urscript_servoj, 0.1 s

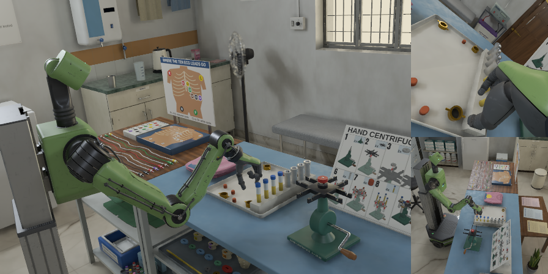R joints 39 1 101 -103 -7, 616 -170 98, 1 -9 -100, 100 8 0, 27, tips 15 18 124, 15 76 125, 6 44 74, -10 40 66. Torso joints 597. Base. Camera -107 -1370 791, 40 85 -33, 89 -45 -10
servoj([0.6791, 0.0214, 1.7673, -1.7922, -0.1190])
rq_move(184)
set_thumb([0.015, 0.018, 0.124])
set_index([0.015, 0.076, 0.125])
set_middle([0.006, 0.044, 0.074])
set_ring([-0.010, 0.040, 0.066])
set_torso([0.597])
set_base([0.000, 0.000, 0.0000])

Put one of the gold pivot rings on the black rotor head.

servoj([0.6242, 0.0077, 1.7605, -1.7346, -0.1341])
rq_move(183)
set_base([0.000, 0.000, 0.0001])
